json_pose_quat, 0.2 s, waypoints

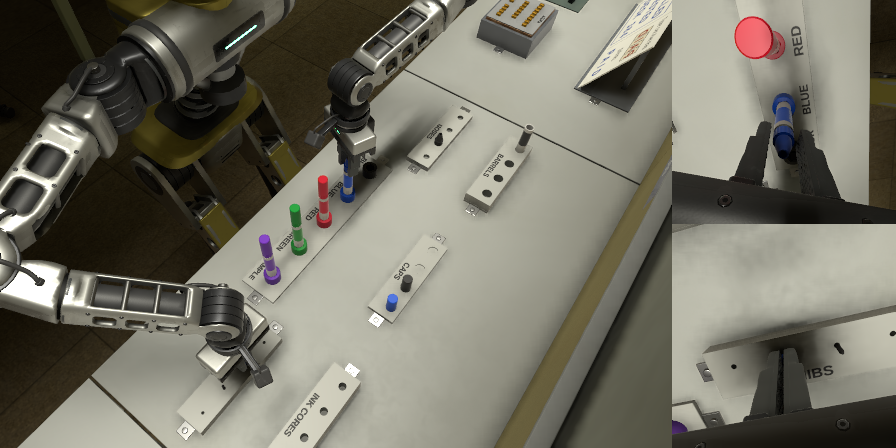R 370 -348 35, 0 0 -100, -1 -100 0, 3. L 294 58 116, 0 0 -100, -92 40 0, 26. Base. Camera 667 -479 906, -33 43 -84, 80 60 0
{"right": {"position": [0.370, -0.348, 0.035], "rotation": [0.000, -1.000, 0.004, 0.002], "gripper": 0.003}, "left": {"position": [0.294, 0.058, 0.116], "rotation": [0.001, 0.546, -0.838, 0.001], "gripper": 0.026}, "base": [0.000, 0.000, 0.000]}

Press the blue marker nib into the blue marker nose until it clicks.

{"right": {"gripper": 0.000}, "left": {"rotation": [0.001, 0.544, -0.839, 0.001]}}
